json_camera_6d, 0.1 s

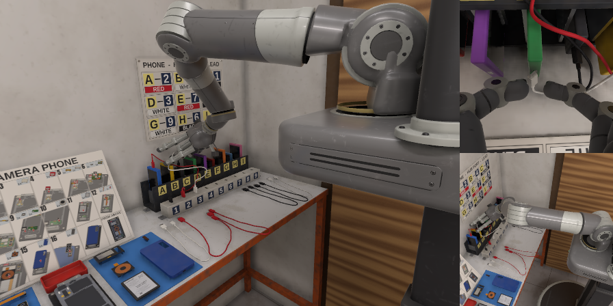R -172 0 1172, -53 52 67, -71 15 -69, 17, tips 0 -21 158, 30 122 160, 0 19 160, -30 125 157. Base. Camera 1267, -4 -96 -27
{"arm": {"position": [-0.172, 0.000, 1.172], "rotation": [0.457, 0.840, -0.292, -0.712, 0.149, -0.687], "gripper": 0.017, "thumb": [0.000, -0.021, 0.158], "index": [0.030, 0.122, 0.160], "middle": [0.000, 0.019, 0.160], "ring": [-0.030, 0.125, 0.157]}, "base": [0.000, 0.000, 0.000]}

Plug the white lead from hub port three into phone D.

{"arm": {"position": [-0.170, 0.000, 1.169], "rotation": [0.459, 0.840, -0.288, -0.712, 0.154, -0.685], "gripper": 0.019, "thumb": [0.000, -0.022, 0.158], "index": [0.030, 0.126, 0.156], "middle": [0.000, 0.020, 0.160], "ring": [-0.030, 0.125, 0.157]}, "base": [0.000, 0.000, 0.000]}
